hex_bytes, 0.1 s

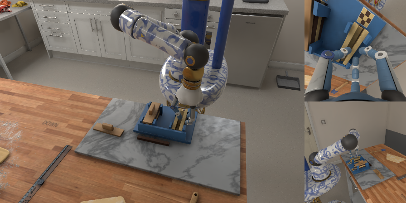R 109 553 590, -5 100 3, 95 5 -30, 22, tips 0 -20 146, 16 10 146, -16 10 147. Base. Camera 625, -2 63 78, 100 3 0

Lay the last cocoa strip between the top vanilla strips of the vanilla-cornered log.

7FE7F37E9800800800D47800800800800800800800800800800800800
